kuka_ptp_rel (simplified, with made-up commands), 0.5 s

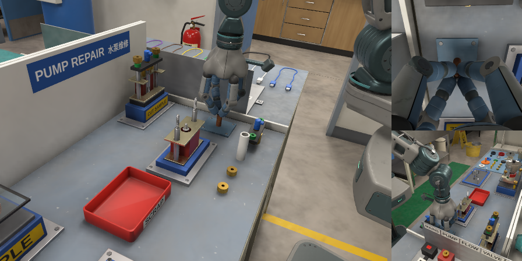R joints 20 -49 16 117 0 47 -28, 512 110 59, 0 0 -100, 54 84 0, 9, tips 0 -14 157, 14 0 158, 0 15 157, -14 0 158. Torso joints 537. Camera 186 699 408, 47 -70 -54, -80 -60 7

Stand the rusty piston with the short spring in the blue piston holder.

PTP_REL {A1 0.00, A2 -0.02, A3 -0.06, A4 0.05, A5 0.01, A6 -0.01, A7 0.01}
GRIP(10.2)
SET_thumb({thumb_x 0.0, thumb_y -3.2, thumb_z 1.0})
SET_index({index_x 6.2, index_y 1.0, index_z 3.0})
SET_middle({middle_x -1.0, middle_y 3.2, middle_z 0.4})
SET_ring({ring_x -4.3, ring_y 1.0, ring_z 2.0})
